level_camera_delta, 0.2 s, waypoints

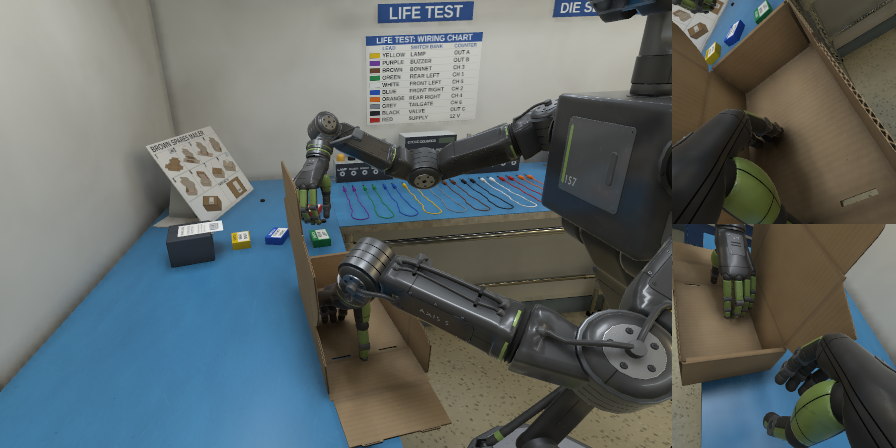R -48 326 856, 13 99 -11, -47 -4 -88, 31, tips 15 24 125, 21 69 125, 4 70 125, -12 70 122, -27 72 109. L 7 450 578, -2 100 1, 34 2 -94, 96, tips 18 9 122, 21 -106 124, 5 -107 125, -13 -106 122, -28 -104 102. Base. Camera 1365, -2 38 93, 100 4 0

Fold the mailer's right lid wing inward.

R486496513489526484499t500500500i500500500m500501500r500500500l500500500 L504513497496501497490t499499500i500500499m501509503r500500500
